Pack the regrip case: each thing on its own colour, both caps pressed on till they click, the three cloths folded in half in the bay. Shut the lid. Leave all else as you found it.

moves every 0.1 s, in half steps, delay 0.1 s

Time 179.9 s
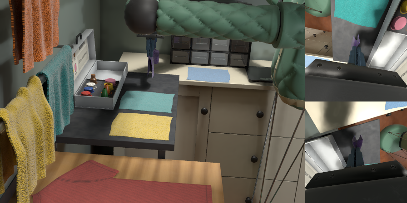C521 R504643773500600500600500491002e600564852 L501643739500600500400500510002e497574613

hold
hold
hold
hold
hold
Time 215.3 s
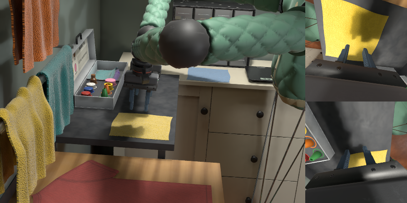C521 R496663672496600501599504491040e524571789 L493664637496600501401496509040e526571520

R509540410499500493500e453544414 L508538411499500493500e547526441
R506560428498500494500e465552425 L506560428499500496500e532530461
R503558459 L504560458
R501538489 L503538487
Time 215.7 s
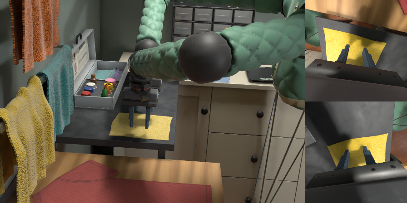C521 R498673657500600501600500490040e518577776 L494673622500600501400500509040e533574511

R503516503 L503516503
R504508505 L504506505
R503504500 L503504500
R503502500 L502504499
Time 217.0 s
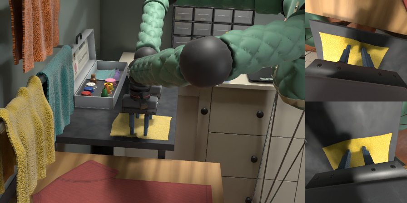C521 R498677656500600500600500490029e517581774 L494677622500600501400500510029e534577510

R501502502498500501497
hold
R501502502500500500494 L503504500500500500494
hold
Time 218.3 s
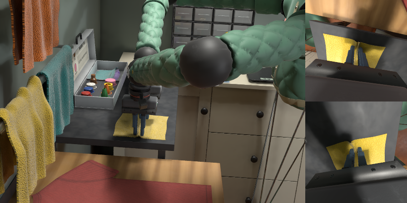C521 R498677656500600500600500490011e517581774 L494677621500600500401500510012e534577510

hold
R501502502498500501497 L504504502500500500497
hold
R503502503500500500505
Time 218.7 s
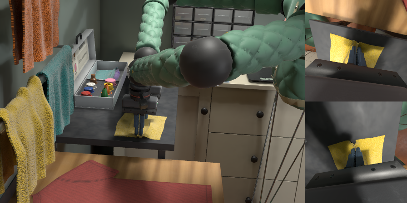C521 R498677656500600500600500491003e517581774 L494677622500600501400500510004e534577510

L503504500500500500504
R503502503500500500497 L503504500500500500497
L503504500499500498497
R503502503500500500497
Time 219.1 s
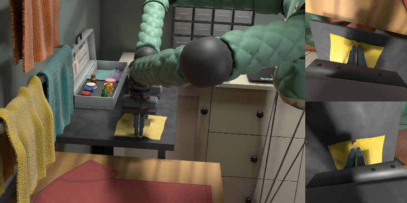C521 R498677656500600500600500491005e517581774 L494677622500600501400500510005e534577510

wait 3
R503502503501500502504 L503504500500500500504
hold
hold
R503494503 L503496500
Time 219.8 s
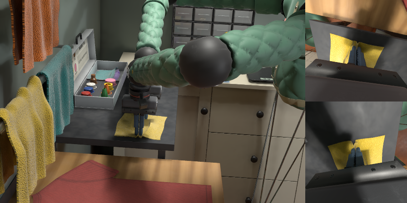C521 R498677656499600500600501491003e517581774 L494677622500600500400500510003e534577510

R503488503 L503490500
R503482503 L503484500
R503478503 L504478502
R503468503 L504466502
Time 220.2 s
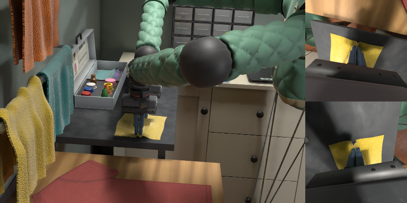C521 R498675656500600500600500491003e517580774 L494676621500600501400500510003e534577510

R503458503e498480501 L503456500e498482501
R503450503e500476503 L503450500e500476500
R503450503 L501450502
R501450502 L501452502
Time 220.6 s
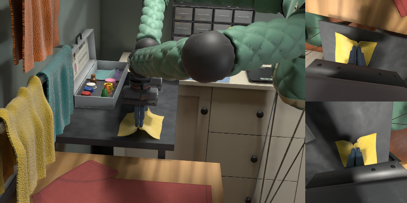C521 R498666656499600500600501491003e518574776 L494667621500600501400500510003e535571509

R503452500 L500450500
R503452500e500478500 L503450500
R503450503e500476497 L503452500
R503448503e503476503 L503450500
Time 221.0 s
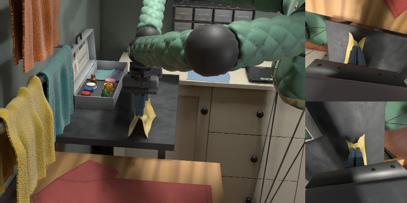C521 R498657656500600500600501491003e518568777 L494657622500600501400500510003e537567507

R504452505e503484503 L503452503e498484504
R501452514e506484511 L501452514e489480514
R500452526e510484518 L500450526
R502454534e514482527 L502452532
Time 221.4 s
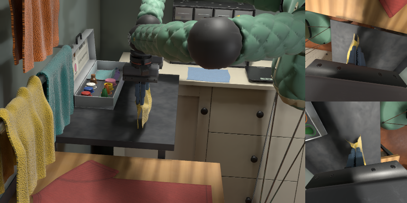C521 R498648657499600500600501491003e519564778 L494648622500600501400500510003e537564507

R502454532e514482527 L501452530
R504470520e507492512 L502470519
Re500500500
L502498499
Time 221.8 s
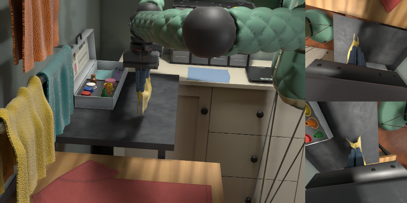C521 R498640663500600500600500491003e523560784 L494640628500600500400500510003e535560511

R500498500500500500500
hold
hold
hold
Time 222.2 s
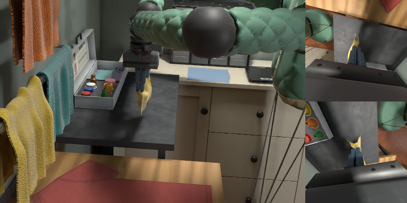C521 R497640662500600500600500491003e523560784 L494640628500600501400500510003e534560511

hold
hold
R503496539 L503496539
R505496579 L504496577498500501500
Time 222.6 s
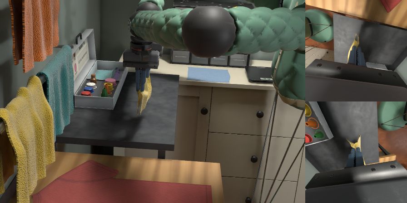C521 R498640663500600500600500491003e524560786 L494640628500600501400500510003e532560513

R504496603e547506580 L504496600e432498584
R504496603e548502575 L505494601500498503500e439494586
R503494596501498502500e548502569 L506494593e445496584
R503494593e551506569 L506496590e447502584
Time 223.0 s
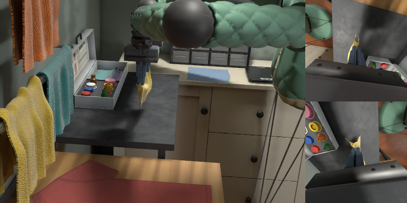C521 R497640680500600499600500491003e532560800 L494640646500600500400500509003e523558525

R505494591e556508568 L505496591e447504590
R503496593501500502500e556510565 L505496591e452502590
R503496596e559506563 L505494594
R503496596 L505496594500498503500
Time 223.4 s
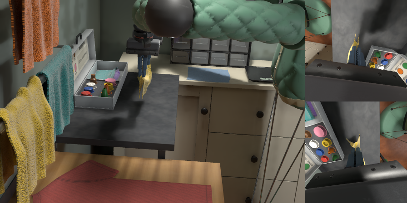C521 R498639699499600500600501492003e544560815 L494639665499600500400499509003e513557543

R503494596 L505496594
R503494596501500502500 L505496594
R503496593 L502494591e471506594
R504496590 L502494588501500502500e475504593
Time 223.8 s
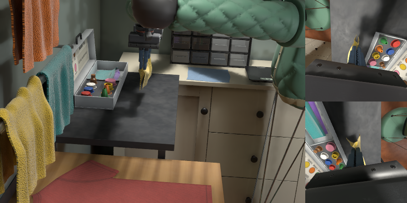C521 R498639720498600499600502492003e559561829 L495639685498600500400498508003e505557562

R503494593503498500500 L505496591e477506599
R502494591 L505496591
R502494591501500502500e560510536 L504496590501498502500
R503494593501500502500e561510533 L504496590
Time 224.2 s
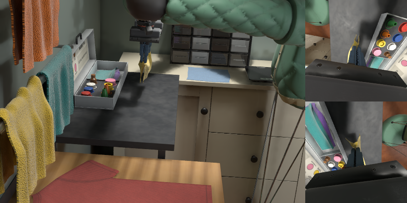C521 R498638739498600500600502493003e573563839 L495638705498600500400498508003e500557581

R503494593e563506533 L504494590
R501496590503500503500 L501494587500500503500
R486492571502500509500 L486492571499500508500
R472492554502500512500 L470492552500500513500
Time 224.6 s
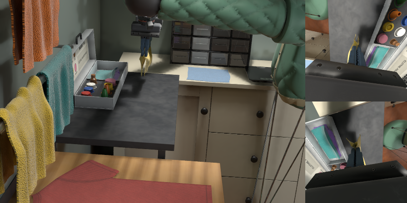C521 R498638759496600500600504493003e588564847 L495638724497600500400497507003e498558599

R463492543503500513500 L463492540503500516500e502496550
R461492537503500516500 L459494536503500516500e504494549
R447492527504500520500 L446494526502500522500e504492543
R436496519503500526500 L433496516502500524500e503498529
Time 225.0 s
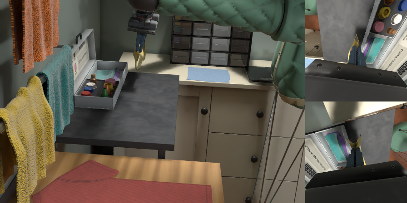C521 R490637769487599500599513493003e593566849 L488637734488599501401488507003e499555610

R428496510504500527500 L425496507501500527500e502498522
R427496505504500527500 L424496505503498529500e502498522
R425496507503500529500 L424496505503500529500e503496526
R428496507501500527500 L424496505503500529500e503498526
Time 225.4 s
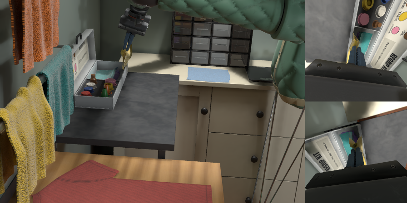C521 R474637773468595503594532494003e590567848 L471637738468595502406468506003e499552614

R429496508501500527500 L427496505501500527500e503502526
R430496506503500529500 L429498504501500527500
R437506505503500526500 L434508502503500526500
R449520500502500522500 L445520499503500523500
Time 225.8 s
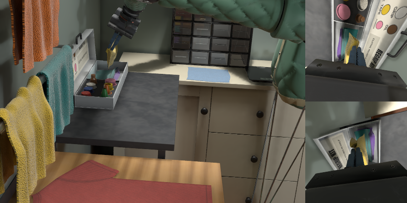C521 R460637775452588503588548494003e587568847 L458637740453588503412453506003e500551617

R452528501502500522500e473518489 L450528499502500522500
R456528500501500520500 L455528498501500520500
R462520500501500517500 L460522499500500516500
R470514498502502512500 L469514497500500510500e500520526
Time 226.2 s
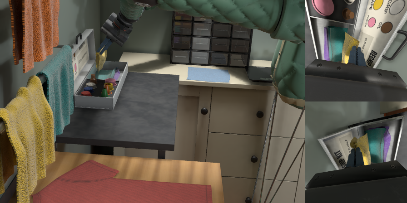C521 R449643775439579504579561495003e583572845 L446643741439579505421439506003e500555620

R475512497502502509500 L473510496502500509500e499522521
R477510498501500507500 L473508496502500509500e500522518
R483508498499500506500 L481512495501500507500e499526521
R490506500501500504500 L487506497e500524518
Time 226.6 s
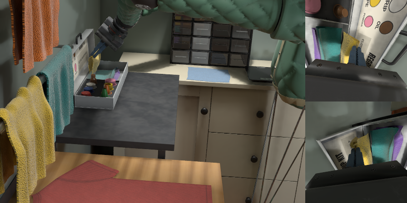C521 R443646776435576504575565495003e580574844 L440646741435576505424435505003e500556622

R494504499 L495504497500498503500
R496504498500500503500 L496504498
hold
hold
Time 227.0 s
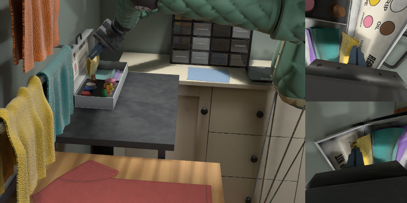C521 R441648776433574504574567495003e579575843 L439648741434575505426433505003e500558623

L502496496
hold
R502496499
hold
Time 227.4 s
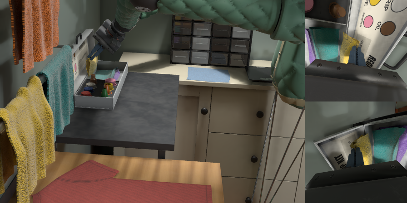C521 R441648776433574504574567495003e579575843 L438648741434575505426433505003e500558623

hold
R513506497502500499500 L513506497
R523514497502500496500 L522516495499500498500
R522518498 L522518495499500496500
R516516497500500497500 L515516496
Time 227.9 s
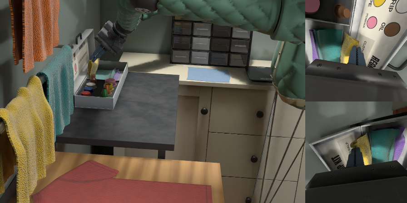C521 R444650775434575504575566495003e580576844 L441651741434575505425434505003e499559623

R510514497 L512514496500500497500
R510514497500502497500 L512514496
R516520497501502494500 L516518495499500496500
R523524497499500493500 L522524495499500493500
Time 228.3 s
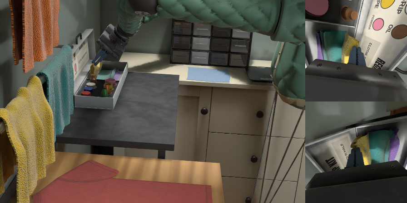C521 R446654775436577505576564495003e580577844 L443654740436577505424436505003e499561622

R524522498499500493500 L525522495498500491500e500524513
R524516498499500493500 L523516497499500493500e500522513
R523512497499500493500 L523512497499500493500e500520513
R523512497499500493500 L522514495499500493500
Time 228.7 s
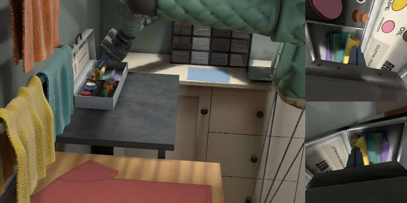C521 R451660775441580504580560494003e582578845 L448660740441581505420441506003e499564622

R522512498501500494500 L522514495499500493500
R523514497501500494500 L523514494
R527514496499500493500e492500496 L526512494501500494500e499520508
R530514496499500493500 L530512496499500493500
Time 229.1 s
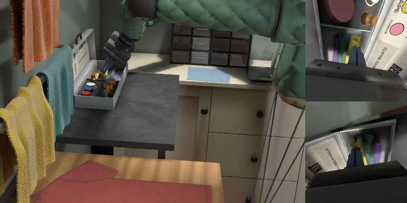C521 R455663775444583503582556494003e583578845 L452663740444583505418444506003e499565622

R532512498501500492500 L535514495498500491500
R533514496501500492500 L535516495499500493500
R527510496 L526512494499498493500
R525508495501502494500 L522508495
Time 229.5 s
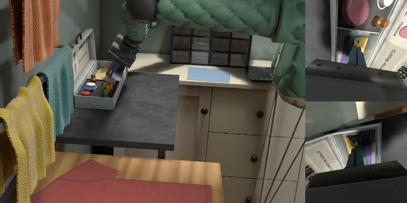C521 R461666774448586503585552494003e584578846 L459666740449586504415448506003e498567621

R522508498501502494500 L522506495499500496500
R520508496499500496500 L522506495499500496500
R513504497
L505500496
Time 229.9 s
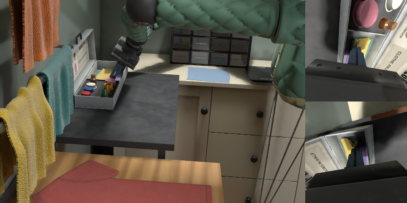C521 R465669774451587503587549494003e586579847 L463668739451587504413451506003e498569621

hold
hold
hold
R502492499502500499517 L500492497500500500518
R502490499 L500490497
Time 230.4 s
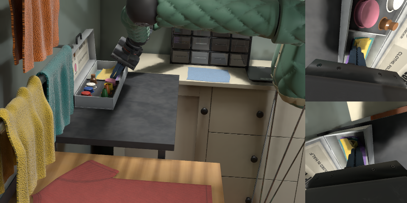C521 R465669774451587503587549494003e586579847 L462669739452587504413451506003e498569621

R502490499
R503492497 L503492497
R506486498 L507486499
R510480497 L512478498
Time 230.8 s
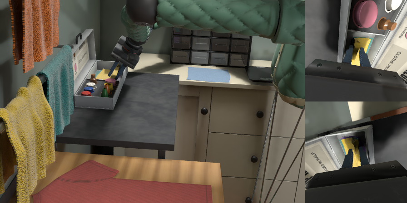C521 R465667774452587503587549494020e586578847 L462668739452587504413452506021e498569621

R515474496 L515474496e502492509
R517468496e501490502 L517470496
R527452496500500497500 L527452496499500496500
R535436495499500493500 L535438495499500493500
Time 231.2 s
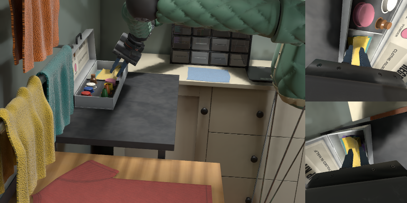C521 R467663774452587503587548494020e588577848 L465663739452587504413451506021e498565620

R526454497 L526452497
R512480496 L513480497
hold
hold
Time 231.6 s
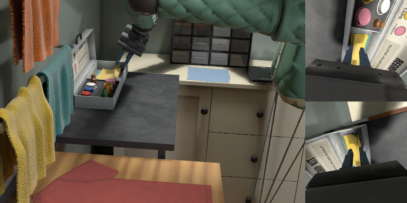C521 R472655773454589503589546494020e592574849 L470655738454589503411454506021e499560618

hold
hold
R502476493501500504503 L509480485
R497458487501500507500 L513466471500500503500e500482484
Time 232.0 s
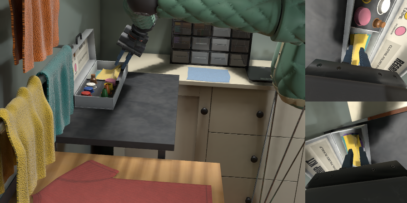C521 R472655774455589503589546494020e592574849 L469655739454589503411454506021e499560618

R494446479502500509500 L517458458501500504500e500476472
R491446474500500510500 L519460451501500504540e501476466
R489444468500500510500 L522466441501500504540
R484438464502500512500 L523466433499500506540
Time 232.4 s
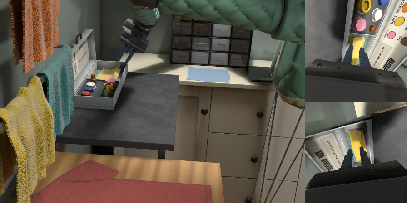C521 R470645769448586503585552494023e591571849 L473647730452588504413452506033e499552608

R480438457501500514500 L527472426499500506540
R478440454501500514500e463486483 L526474422501500507540e505480439
R474440452501500514500e458482480 L528478418501500507539e507480435
R470440447501500514500 L529480415499500506500e508484437
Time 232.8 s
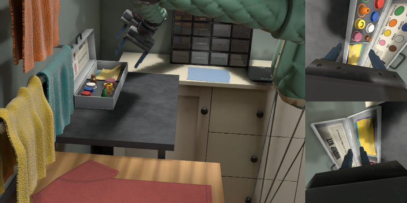C521 R466633761441580504580559495023e586568846 L478642715448585504415447506103e501546593

R467444444501500514500 L529484412499500506500e508490431
R463446442501500514500 L528488410501500507500e512492429
R459452443501500514500 L528490410501500507500e514494432
R456456443500500516500 L527492413499498506500e514496429
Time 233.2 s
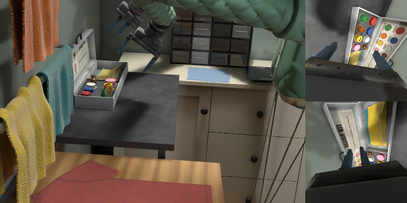C521 R458622750433574505574567495023e576564841 L484639697443582505418443506110e504543577

R453462445500500516500 L527494416499498506500e514500429
R450470448501500514500 L527498416499500506500e517504429
R446478453502500512500 L525498420499500506500e518504434
R447490458500500510500 L523500424499500506500e518508434
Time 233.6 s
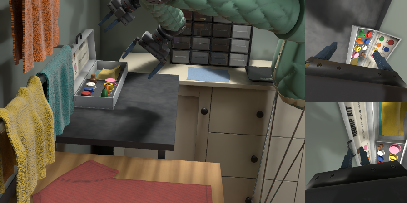C521 R449616740426568505567574495023e567563836 L489639681440580504420440506110e507542565

R448502468501500507500 L522502428501500504500e520510440
R450512476 L521504434501500504500e520510442
R457516489 L519504444501500504500e518512452
R467518494 L515506452501498504500e514514460
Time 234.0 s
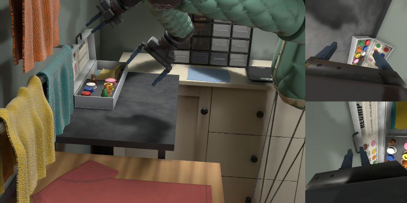C521 R438616733423564505564577496023e558564829 L493639667437578505422437506110e512542552

R482512497 L509502470500500503500
L506500488
R502496499
hold
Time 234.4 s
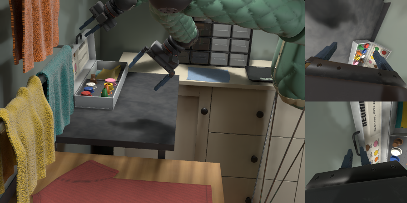C521 R433619732423564505564577496023e555565826 L495641660436577505424436506110e514543546

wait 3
R502498499 L502498499
R502498499
L502498499
hold
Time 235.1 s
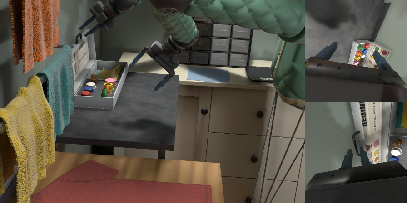C521 R433619732423564505564577496023e555565826 L495641660436577505424436506110e514543546

hold
R493504498
R486510499
R482514500
R482514500
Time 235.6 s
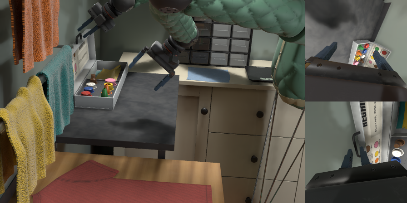C521 R431621733423564505564577496023e554566825 L495641660436577505424436506110e514543546

R483512498
R486506499
R495502497
R500498497
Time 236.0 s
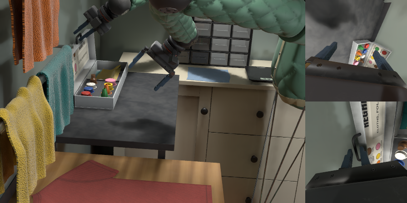C521 R427624733423564505564577496023e552568824 L495641661436577505424436506110e514543546

hold
R502496499500500500497
hold
hold
R503496497500500500497
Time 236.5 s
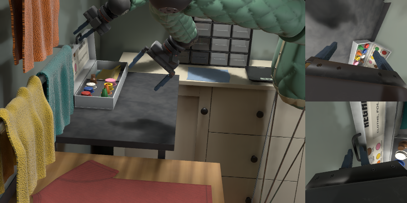C521 R427624733423564505564577496020e552568824 L495641661436577505424436506110e514543546

hold
R503496497500500500497
hold
R503496497500500500497
